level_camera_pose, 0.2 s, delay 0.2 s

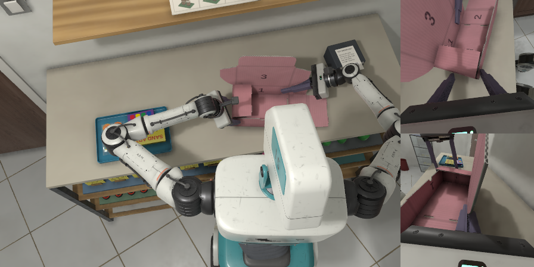R 244 1354 736, -88 47 4, 4 -2 100, 3. L 32 1326 628, 36 87 32, 35 19 -92, 79. Base. Camera 2240, -7 92 38, 100 7 0
R561839434412547504504498600003 L508832407536587532535519408079 B500500500

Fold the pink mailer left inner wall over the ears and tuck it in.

R561839433413548502502498600000 L512831408516595526528521406078
